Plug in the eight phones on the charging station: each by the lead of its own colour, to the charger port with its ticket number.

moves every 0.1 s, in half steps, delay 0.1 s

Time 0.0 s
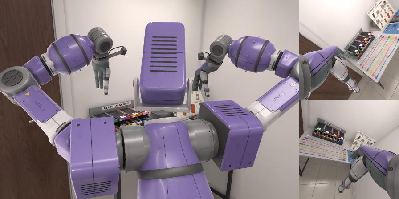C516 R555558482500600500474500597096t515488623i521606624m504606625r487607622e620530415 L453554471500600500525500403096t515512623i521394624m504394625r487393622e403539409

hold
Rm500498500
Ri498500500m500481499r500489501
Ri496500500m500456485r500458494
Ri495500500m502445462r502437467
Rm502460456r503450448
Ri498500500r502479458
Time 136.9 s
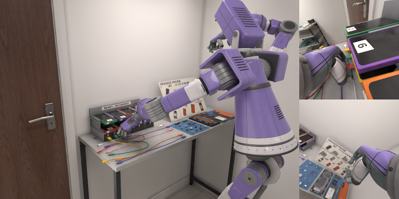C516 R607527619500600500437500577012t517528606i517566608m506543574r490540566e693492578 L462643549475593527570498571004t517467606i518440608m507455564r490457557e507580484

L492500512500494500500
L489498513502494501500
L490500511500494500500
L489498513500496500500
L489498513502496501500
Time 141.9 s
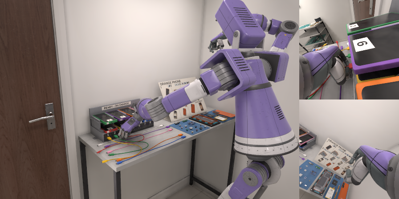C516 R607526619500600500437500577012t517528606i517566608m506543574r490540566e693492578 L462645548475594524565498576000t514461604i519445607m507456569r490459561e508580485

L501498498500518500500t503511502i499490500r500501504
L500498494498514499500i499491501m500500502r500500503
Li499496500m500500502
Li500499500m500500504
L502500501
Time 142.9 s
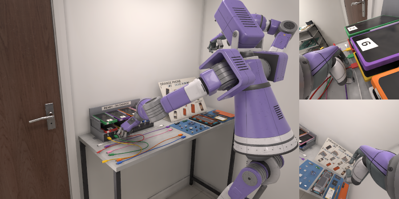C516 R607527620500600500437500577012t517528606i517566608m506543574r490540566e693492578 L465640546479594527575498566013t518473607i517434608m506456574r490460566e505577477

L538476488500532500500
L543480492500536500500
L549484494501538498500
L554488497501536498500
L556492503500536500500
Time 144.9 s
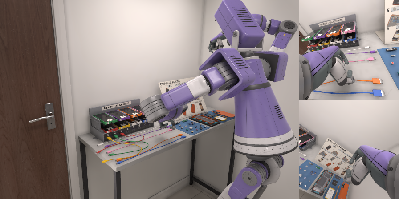C516 R607527620500600500437500577012t517528606i517566608m506543574r490540566e693492578 L533633551522594526580498440013t518473607i517434608m506456574r490460566e505572460

L547526516500534500500e503512516
L534538518500532500500e505512517
L521542514500526500500e504512512
L512534508500518500500e501510509
L507520505501512498500
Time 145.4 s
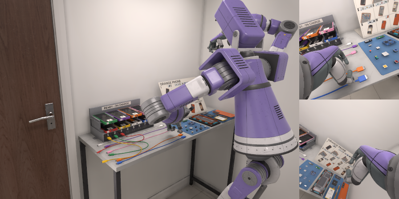C516 R607527620500600500437500577012t517528606i517566608m506543574r490540566e693492578 L541641555528594520562498422013t518473607i517434608m506456574r490460566e505575464

L503508503
L499502502500500500500
L500500500
hold
L502508501
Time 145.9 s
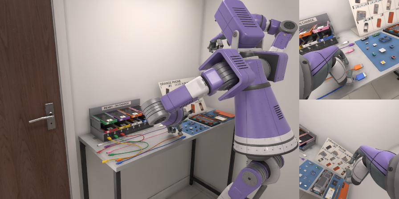C516 R607527620500600500437500577012t517528606i517566608m506543574r490540566e693492578 L542643555529594519560498420013t518473607i517434608m506456574r490460566e505576464

L504524501
L513528506502500501500
L522516516
L525506519
L519506513
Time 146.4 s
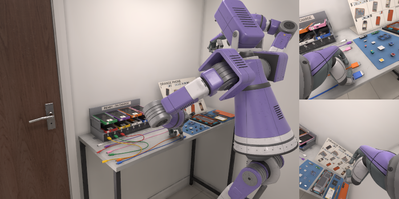C516 R607527619500600500437500577012t517528606i517566608m506543574r490540566e693492578 L545647558529594520560499420013t518473607i517434608m506456574r490460566e508581467

L511506506t500499500
hold
hold
hold
Lt500495500i501505500
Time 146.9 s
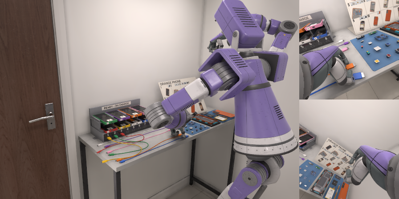C516 R607527619500600500437500577012t517528606i517566608m506543574r490540566e693492578 L547648559528594520560499420012t518472607i517434608m506456574r490460566e508582468

hold
Li501505500
Li500505500
Li500505500
Lt500501499i500502499
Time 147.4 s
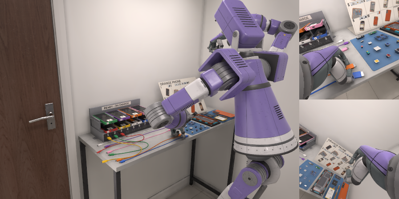C516 R607527620500600500437500577012t517528606i517566608m506543574r490540566e693492578 L547648559528594520560499420005t518469607i518440609m506456574r490460566e508582468

Lt500497498i501505498m500500498r500500499
Lt500493496i501508496m500500497r500500497
Lt500494498i501506498m500500497
Lm500500497r500500497
Lt500496499i501505498m500500497r500500497
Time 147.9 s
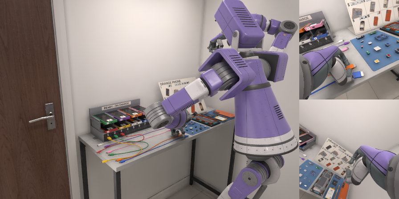C516 R607527619500600500437500577012t517528606i517566608m506543574r490540566e693492578 L547648559528594520560499420004t518468606i518441608m506456570r490460562e508582468

Lt500495498i501506497m500500497
Lt500494498i501507497m500500497r500500497
Lt500495497i501506497m500500499r500500499
Lt500498498i500502498m500500502r500500502
Lt500501500i500497499m500499504r500500505
Lt500503500i500496499m500499504r500500506
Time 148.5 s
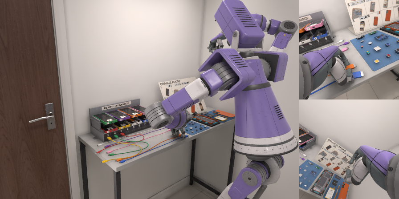C516 R607527619500600500437500577012t517528606i517566608m506543574r490540566e693492578 L547648559528594520560499420004t518467606i518440608m506456569r490460561e508582468

Li499496500m500500502
Lt499502500m500500502
Lt499502500i500499500m500500502
L500502500m500500502
L500504500t499501501
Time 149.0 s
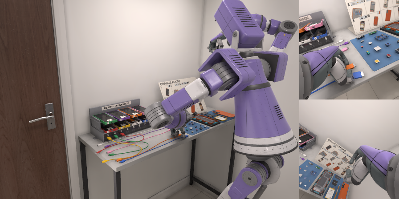C516 R607527619500600500437500577012t517528606i517566608m506543574r490540566e693492578 L547648559528594520560499420009t517470606i518436608m506456573r490460566e508582468

Lm500501501
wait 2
Lt500500501
hold
Li499500501
Lt500500501
Lt500495500i500505500
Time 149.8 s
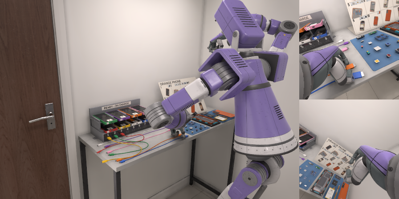C516 R607527619500600500437500577012t517528606i517566608m506543574r490540566e693492578 L547648559529594520560499420009t517470607i518436608m506457574r490460566e508582468

hold
L500504500i501505500
Lt500501500i500501500
Lt500497498i501504498m500500499r500500499
Lt500494497i501506497m500500497r500500497
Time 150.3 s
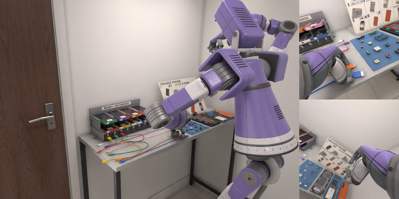C516 R607527619500600500437500577012t517528606i517566608m506543574r490540566e693492578 L547648559528594520560499420005t518468607i518440608m506457574r490460566e508582468

Lt500492496i501507496
Li501507497m500500497r500500497
Lm500500497r500500497
Lm500500497r500500497
Li501508497m500500497r500500497
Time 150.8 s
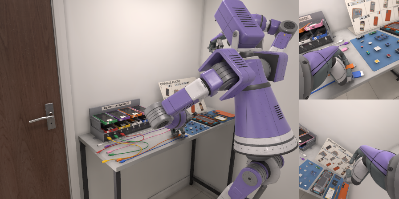C516 R607527619500600500437500577012t517528606i517566608m506543574r490540566e693492578 L547648559528594520560499420004t518467606i518440607m506457569r490460561e508582468

hold
Lt501492496m500500497r500499497
L496488501500496500500t501491496i502509496m500500497
L489468502498492499500m500500497r500499498
L474452508500482500500m500499498r500499498e488480504
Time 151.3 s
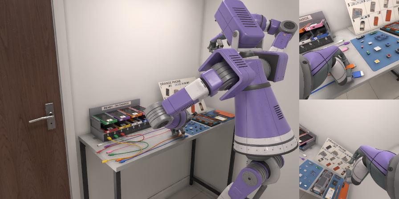C516 R607527620500600500437500577012t517528606i517566608m506543574r490540566e693492578 L547646559528594520561499421003t518467606i518440608m506457565r490459557e508581468

L460448512500472500500
L451450513500464500500
L449452514500462500500
L450452515500464500500
L450450515500464500500
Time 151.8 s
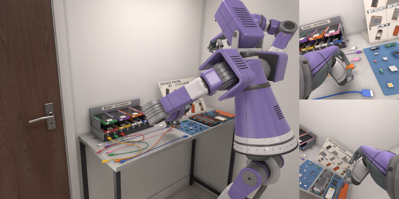C516 R607527619500600500437500577012t517528606i517566608m506543574r490540566e693492578 L535633563521594527581498442004t518467606i519440608m506456563r490458556e506577471

L449454512500464500500
L449460508499464502500e492486523
L447470501497464501500
L444476496500464500500
L443486489500464500500
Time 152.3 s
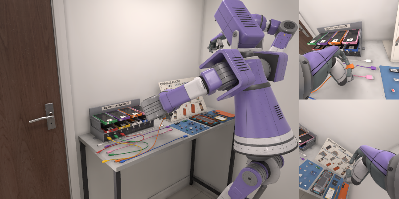C516 R607527620500600500437500577012t517528606i517566608m506543574r490540566e693492578 L520622565511594533596498472004t518467606i519440608m506456563r490458556e504575475

L441494480500464500500
L441500475499464502500
L440506471499462502500
L443508470500464500500e499494491
L438508470500464500500e496492492
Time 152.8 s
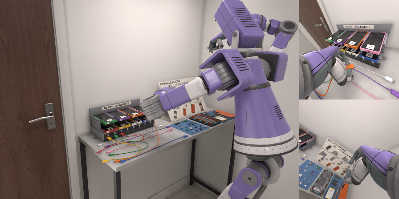C516 R607527620500600500437500577012t517528606i517566608m506543574r490540566e693492578 L502621558498594535599498510004t518467606i519440608m506456563r490458556e504574472

L438508470500464500500
L441510469500464500500
L440510473499464502500
L441518475499464502500
L444534485500466500500
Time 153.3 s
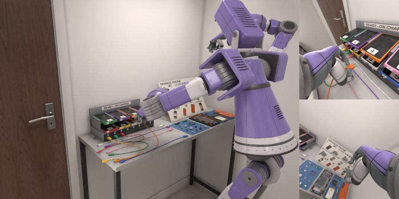C516 R607527619500600500437500577012t517528606i517566608m506543574r490540566e693492578 L486624551488594532592498540004t518467606i519440608m506456563r490458556e504575472

L453552496500470500500
L461562508500474500500e512522538
L470564513499480502500e513522541
L478556514499486502500
L484546509500488500500
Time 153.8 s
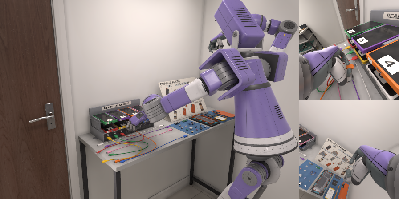C516 R607527620500600500437500577012t517528606i517566608m506543574r490540566e693492578 L475639551480594528579499561004t518467606i519440608m506456563r490458556e508581481

L489526507
hold
L500502500
hold
hold
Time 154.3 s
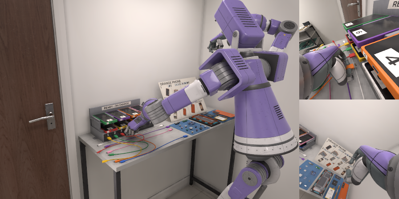C516 R607527619500600500437500577012t517528606i517566608m506543574r490540566e693492578 L473643553479594527577498564004t518467606i519440608m506456563r490458556e509582483

L496500505502498501500
L490500511503496503500
L487500513
L492500512
L495500509500498500500
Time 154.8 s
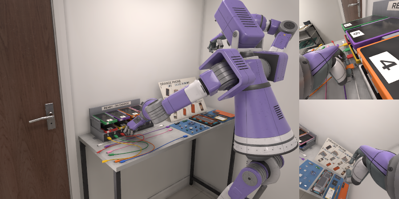C516 R607527620500600500437500577012t517528606i517566608m506543574r490540566e693492578 L471644555478593528576499565004t518467606i519440608m506456563r490458556e509583485

L495500507500494500500
L496498505
hold
hold
hold
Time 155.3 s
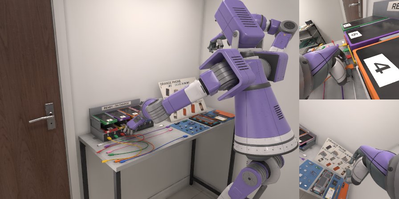C516 R607527619500600500437500577012t517528606i517566608m506543574r490540566e693492578 L470643556477593528574499567004t517467606i519440608m506456563r490458556e510583487

hold
L499500504500498500500
Lt502486493i502514491r500499501
L496500505500496500500t504480488i504520486
L495500507500496500500t504479488
L495500509500494500500m500499500r500500499
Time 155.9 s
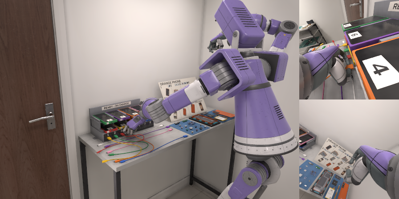C516 R607527619500600500437500577012t517528606i517566608m506543574r490540566e693492578 L470643556476593527572499569003t516467606i519440608m506456563r490457557e510583488

L492502510500494500500i504521486
L492502510500494500500
L492500512
L490498511500496500500
L487498513502496501500
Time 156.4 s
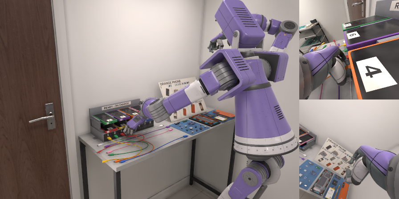C516 R607527619500600500437500577012t517528606i517566608m506543574r490540566e693492578 L469643557474593525568499573004t515466606i518440609m506455563r490457555e511583492

hold
L493500508
hold
hold
L500500500500500500500
hold
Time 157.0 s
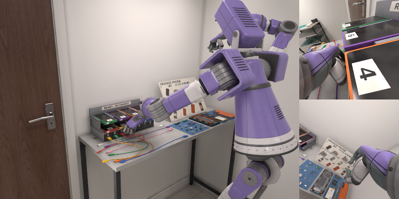C516 R607527619500600500437500577012t517528606i517566608m506543574r490540566e693492578 L469644558474593526568499574003t515466606i518440608m506455563r490457555e511583492

hold
L497500501
L500500500
hold
hold
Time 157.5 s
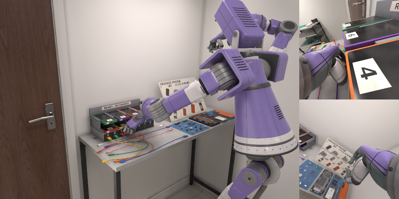C516 R607527620500600500437500577012t517528606i517566608m506543574r490540566e693492578 L469644558474593526568499574003t516466606i518441608m506455563r490457555e512583492

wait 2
L497500501t503489495i502511494
L494498504t499500500i500501500
L494498506t500501500i500499500
Lt501502500i500498500
Lt502503500i500498500
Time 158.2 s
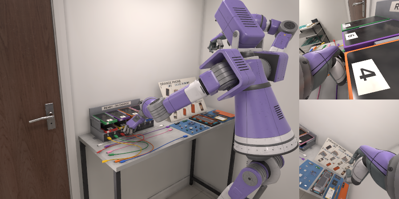C516 R607527619500600500437500577012t517528606i517566608m506543574r490540566e693492578 L469643558474593525568499574005t514467606i518439609m506455563r490457555e512583493

Lt501503500i500498500
Lt500503500i500497500
Lt500501500
L499500497500504500500t500499500
L501500496499510497500i499497500
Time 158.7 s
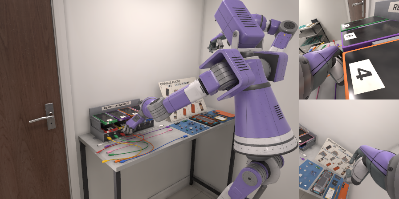C516 R607527620500600500437500577012t517528606i517566608m506543574r490540566e693492578 L468643559474593526569499573009t516470606i518438608m506455563r490457555e512583493

L505502491499516497500
L510504484499518497500i499497501
L515506476499514497500
L521508471
L517508474
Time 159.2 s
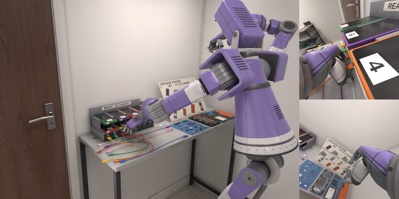C516 R607527620500600500437500577012t517528606i517566608m506543574r490540566e693492578 L471644555479594527577499564009t516469606i518436608m506455563r490457555e510583485

L510504489m500501502r500501502
Lt501500500i500501499m500501505r500501505
L502500501m500500506r500501505
Lm500500506r500501505
L500500500t501496501i501505500m500501507r500502506
